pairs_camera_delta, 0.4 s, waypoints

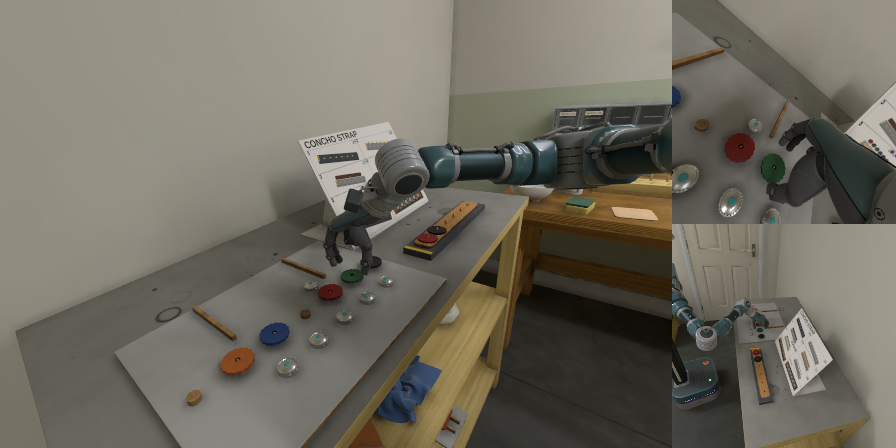R 28 78 614, 7 92 38, -76 -19 62, 56, tips 15 11 124, 24 83 126, 6 82 126, -10 40 66, -21 39 60. Base. Camera 352, -9 -92 -37

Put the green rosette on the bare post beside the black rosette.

position x=+4 y=+25 z=+11 rotation rx=+0.5 ry=-0.2 rz=+0.4 grip=+1 thumb thumb_x=+0 thumb_y=+0 thumb_z=+0 index index_x=+0 index_y=+0 index_z=+0 middle middle_x=+0 middle_y=+0 middle_z=+0 ring ring_x=+0 ring_y=+0 ring_z=+0 little little_x=+0 little_y=+0 little_z=+0
